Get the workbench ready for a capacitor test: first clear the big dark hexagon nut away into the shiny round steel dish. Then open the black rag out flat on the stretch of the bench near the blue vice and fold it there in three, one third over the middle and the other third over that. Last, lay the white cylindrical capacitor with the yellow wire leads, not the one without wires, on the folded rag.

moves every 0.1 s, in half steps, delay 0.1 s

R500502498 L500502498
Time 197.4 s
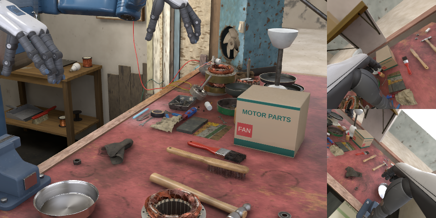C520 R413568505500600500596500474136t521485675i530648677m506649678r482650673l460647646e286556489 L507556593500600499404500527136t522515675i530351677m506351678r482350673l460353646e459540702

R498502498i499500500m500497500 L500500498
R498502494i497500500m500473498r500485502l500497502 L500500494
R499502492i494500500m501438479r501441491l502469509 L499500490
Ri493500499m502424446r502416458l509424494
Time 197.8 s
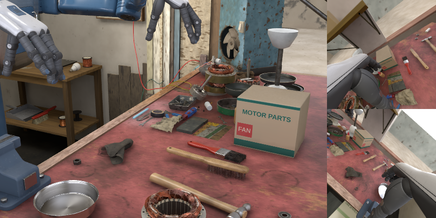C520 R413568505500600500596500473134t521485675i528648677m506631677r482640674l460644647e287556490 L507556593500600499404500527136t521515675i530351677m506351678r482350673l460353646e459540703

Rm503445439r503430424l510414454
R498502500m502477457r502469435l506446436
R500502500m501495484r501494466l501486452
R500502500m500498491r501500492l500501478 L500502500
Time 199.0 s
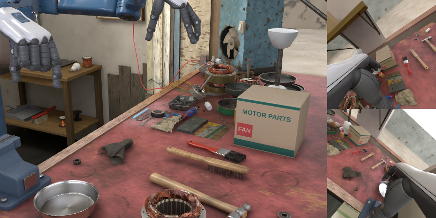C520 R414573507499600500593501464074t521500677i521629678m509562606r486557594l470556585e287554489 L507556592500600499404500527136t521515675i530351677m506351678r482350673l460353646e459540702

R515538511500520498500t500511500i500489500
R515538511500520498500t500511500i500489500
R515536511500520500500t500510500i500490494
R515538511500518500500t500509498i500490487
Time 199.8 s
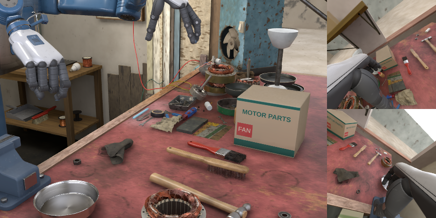C520 R421589512499600499579501439033t522527667i523600658m509562606r486557594l470556585e291516488 L507556592500600499404500527136t521515675i530351677m506351678r482350673l460353646e459540702

R515538511500518498500t501504491i501498499
R515538511502518498500t501504493i500498499
R515538511500520498500t501504495
R513538511500520498500t501503499i500498500
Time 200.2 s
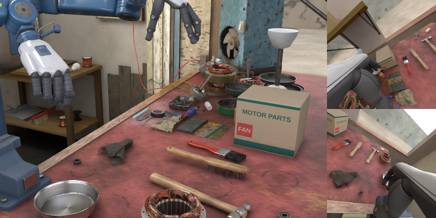C520 R424597515499600500570501429026t523532655i524597656m509562606r486557594l470556585e303503490 L507556592500600499404500527136t521515675i530351677m506351678r482350673l460353646e459540702

R513538513500518500500t500503500
R515538513500518500500t500503500
R515538511500518500500
R513538509500518498500t501504499i501497499m500500498r500500498l501500499
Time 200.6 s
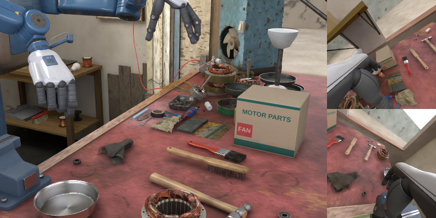C520 R427605518500600500559500420022t523536655i524596656m509562605r486557594l470556585e317496492 L507556592500600499404500527136t521515675i530351677m506351678r482350673l460353646e459540702

R511538509500518498500t501501500i500499500m501500500r499500500l501500500
R509540509500520500500t500502499i500498499m501500500r499500500
R509540509500520500500t500500501i499501500m500500501r500500501
R508538507500516500500
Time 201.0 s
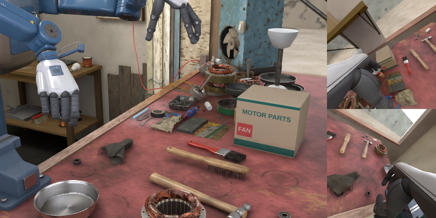C520 R430613520500600500547500412019t524538654i524594656m509562605r486557594l470556585e331494494 L507556592500600499404500527136t521515675i530351677m506351678r482350673l460353646e459540702

R506536504500512500500t500499500
R504536504500508500500
R504534502
R504534502
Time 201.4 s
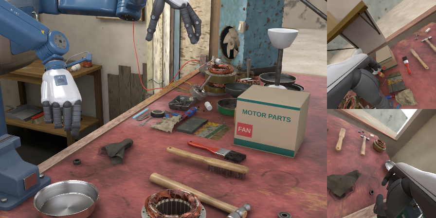C520 R431620522500600500540500408020t524537654i524595656m509562605r486557594l470556585e341495496 L507556592500600499404500527136t521515675i530351677m506351678r482350673l460353646e459540702

R502532502
R500534502
R500534500
R500534498
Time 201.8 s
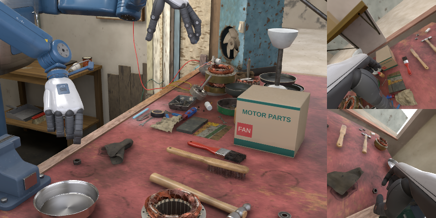C520 R432627523499600500540500408020t524537654i524595656m509562605r486557594l470556585e346498497 L507556592500600499404500527136t521515675i530351677m506351678r482350673l460353646e459540702

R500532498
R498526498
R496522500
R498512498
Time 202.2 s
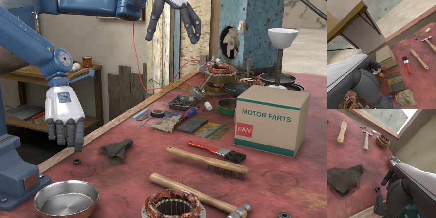C520 R432633523499600500540500408020t524537654i524595656m509562605r486557594l470556585e350501497 L507556592500600499404500527136t521515675i530351677m506351678r482350673l460353646e459540702

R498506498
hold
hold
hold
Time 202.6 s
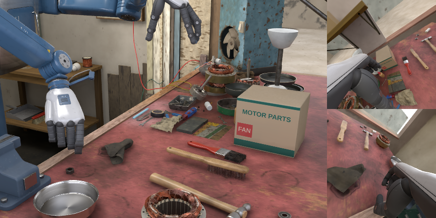C520 R432635523500600500540500408020t524537654i524595656m509562605r486557594l470556585e351502497 L507556592500600499404500527136t521515675i530351677m506351678r482350673l460353646e459540702

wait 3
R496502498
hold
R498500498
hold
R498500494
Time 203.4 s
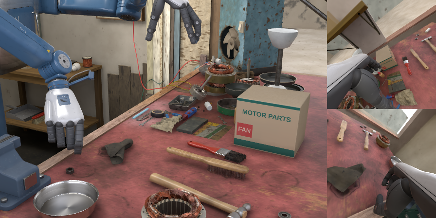C520 R432635522500600500540500408020t524537654i524595656m509562605r486557594l470556585e350502497 L507556592500600499404500527136t521515675i530351677m506351678r482350673l460353646e459540702

R498504480500498500500
R499508462500496500500
R498510444502494498500
R497512434500494498500
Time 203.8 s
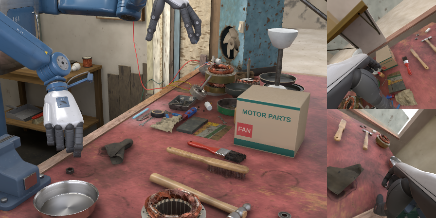C520 R432636517499600500542500409020t524537654i524595656m509562605r486557594l470556585e348503496 L507556592500600499404500527136t521515675i530351677m506351678r482350673l460353646e459540702

R497514434500494498500
R498514444500494498500
R499518464
R499520482
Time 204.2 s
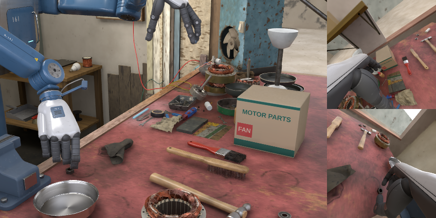C520 R432638505500600501546501411020t524537654i524595656m509562605r486557594l470556585e340506493 L507556592500600499404500527136t521515675i530351677m506351678r482350673l460353646e459540702

R499524492
R500524496
R500524498e522500506 L498500498
R498522500e527494510
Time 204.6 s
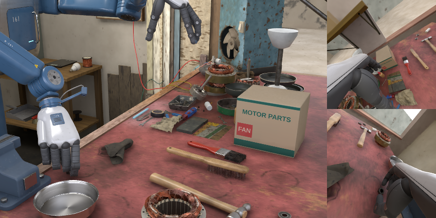C520 R432643504500600500546500411020t524537654i524595656m509562605r486557594l470556585e341508492 L507556592500600499404500527136t521515675i530351677m506351678r482350673l460353646e459540702

R498514500
hold
Ri500501502
hold
R496508500t501503501i500500502
R496506500t501505501i500497502
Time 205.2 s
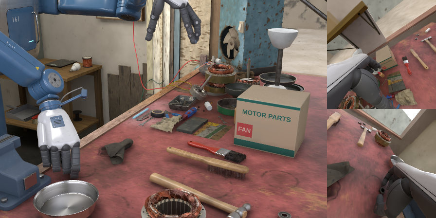C520 R432644503501600500546500411020t524537654i524595655m509562605r486557594l470556585e344507493 L507556592500600499404500527136t521515675i530351677m506351678r482350673l460353646e459541702

R498504500i500496501
R498504500t500503500i500496501
Rt500502500i501495501
hold
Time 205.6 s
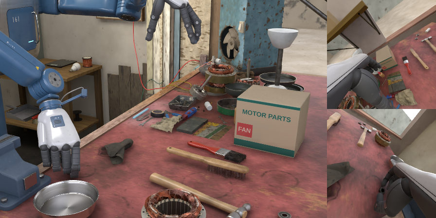C520 R432644503501600500546500411013t525542655i524592656m509562605r486557594l470556585e343507493 L507556593500600499404500527136t521515675i530351677m506351678r482350673l460353646e459541702

Rt500502500i501495500
Rt500503500i500495500
Ri500495500
R496500500t500499499i499500500
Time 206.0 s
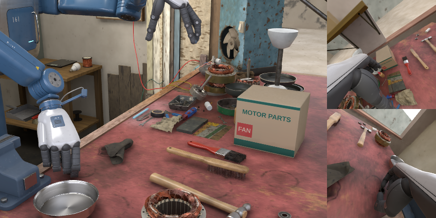C520 R432644504501600500546500411008t525544655i525586656m509562605r486557594l470556585e343507493 L507556592500600499404500527136t521515675i530351677m506351678r482350673l460353646e459541702

R496490500t500501498i500499499m500500499r500500498l500500499
R498474496t500503498i500498498m500499495r500500496l500500496
R501454492500496500500t500503499r500500496l501500496
R501440486500494500500t500503499i500497499m500500495r500500496l501501496
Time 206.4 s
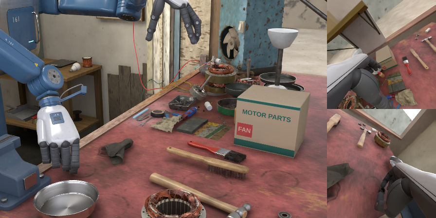C520 R432641503501600500546500411008t524545654i525586656m509561602r486557591l470556582e342506493 L507556592500600499404500527136t521515675i530351677m506351678r482350673l460353646e459541702

R504434476500492502500t500503500m500500495r500500496l501501496
R507436462500490502500r500500496
R517452437500488500500i501497499m500500496r500501496l500501497
R523472411500486500500m500501496r499501496l500501497
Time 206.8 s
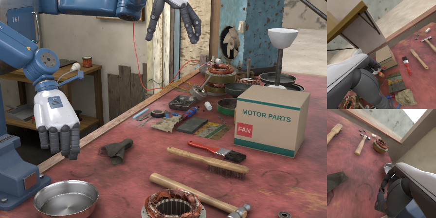C520 R434627498500600500552500415007t524545654i525586656m509561596r486557586l470557578e332500492 L507556592500600499404500527136t521515675i530351677m506351678r482350673l460353646e459541702

R526490398500486500500t501503499i501496499l500501497e486496499
R526498392500488500500m500501497r499502498
R528500392500488498500
R528500392500488498500
